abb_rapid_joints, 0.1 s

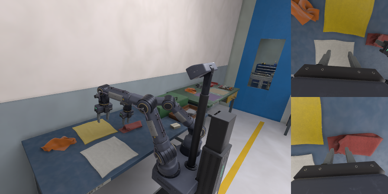R joints -56 64 -35 48 7 79 35, 533 144 876, 18 -5 -98, -1 -100 5, 35. L joints -14 17 -31 65 -8 86 -17, 489 379 1002, 14 0 -99, 0 -100 0, 56. Torso joints 340. Base. Camera -379 867 1523, 65 -68 -33, -70 -71 6
T_ROB_R: MoveAbsJ [-56.2,64.1,-35.1,47.5,6.6,79.2,34.5], vmax, fine, tool0;
T_ROB_R: g_MoveTo 35.4;
T_ROB_L: MoveAbsJ [-14.3,17.5,-31.4,65.4,-8.0,86.5,-16.8], vmax, fine, tool0;
T_ROB_L: g_MoveTo 56.3;
Set_torso [340.2];
Set_base [0.0,0.0,0.0];

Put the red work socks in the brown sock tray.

T_ROB_R: MoveAbsJ [-56.2,63.8,-35.0,47.6,6.6,79.3,34.3], vmax, fine, tool0;
